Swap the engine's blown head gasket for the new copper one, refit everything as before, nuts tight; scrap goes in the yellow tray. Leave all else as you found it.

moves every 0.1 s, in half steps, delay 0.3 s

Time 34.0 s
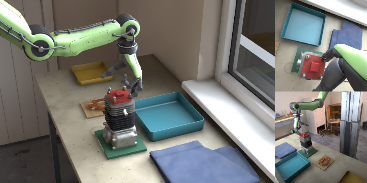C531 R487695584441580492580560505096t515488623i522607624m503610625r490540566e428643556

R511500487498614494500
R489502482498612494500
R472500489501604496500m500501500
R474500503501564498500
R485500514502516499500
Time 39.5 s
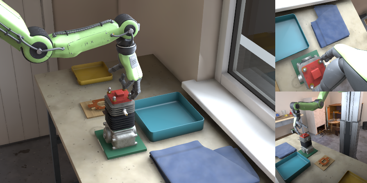C531 R489695586456582537561557444096t515488623i524602626m506606625r490540566e427644554

R507502502499416502500
R508500500499394504500i502503499
R505498505501388504500i503504499
R501500512503386503500i505503499
R497502519503398503500i507500500m501500500
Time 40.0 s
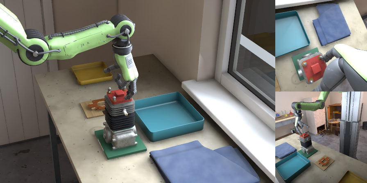C531 R486695585448581526570558458096t515488623i518604625m506606625r490540566e425646554

R507500525502472501500i505496502
R518500530501554498500i502498501m503499501
R520500511501600496500m503498501
R511500489498612494500m501500500
R491502482498612494500i499500500
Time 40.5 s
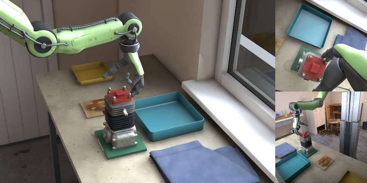C531 R488695585441580489579560510096t515488623i524608623m504608625r490540566e430641557

R472502489501604496500
R472500503501564498500
R483498515502516501500
R499500513501458502500
R507502502499416504500
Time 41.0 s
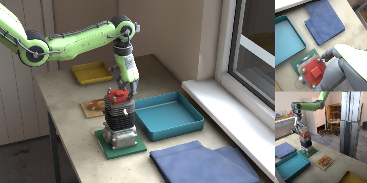C531 R488695586460582540557557440096t515488623i524606624m507607625r490540566e425646553

R510500497499394504500
R505500503501388504500i503499500
R496500509503386503500i504497501
R492500515503400503500i504495502
R506500521502474501500i504496502
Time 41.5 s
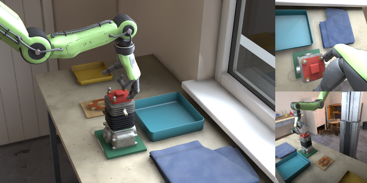C531 R487695584443581515577559473096t515488623i519609623m506607625r490540566e426645554

R523500525501554498500i502500500m503495501
R525498508499600496500i500501500m501496501
R511500487498612494500m500499501
R489500482498614494500
R472500487501604496500m500501500
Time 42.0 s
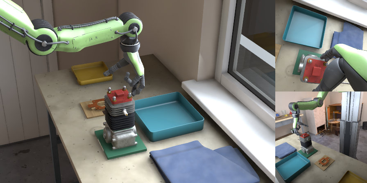C531 R489695588441581504580559490096t515488623i525604625m507606625r490540566e431640558

R472500503501564498500
R485500514502516501500
R499500513501458502500
R506502500499414504500
R508500498499394504500
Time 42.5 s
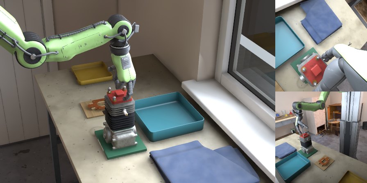C531 R487695587464582544551557435096t515488623i524605624m507606626r490540566e423648553

R505498505501388504500i503499501
R497500511503386503500
R492500515503398503500i504495502
R505500519502472501500
R522502527502554499500i501500500
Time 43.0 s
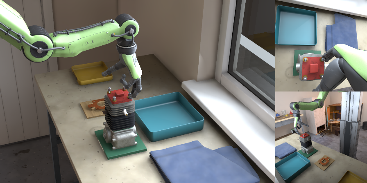C531 R487695584441581504580559489096t515488623i522609623m506607625r490540566e428643555

R522502513499600496500m504497501
R511500493498614494500i499501500m501499500
R489500482498614494500
R472500487501602496500m499500500
R473500501501564498500
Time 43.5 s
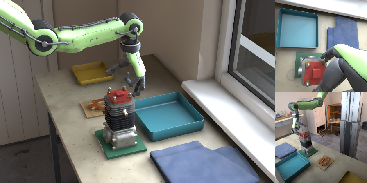C531 R490695587444581515577558474096t515488623i524606624m507606626r490540566e431640557

R486500516502516499500
R499500513501458502500
R507502502499414504500
R508500498499394504500i502500500
R505498503501388504500
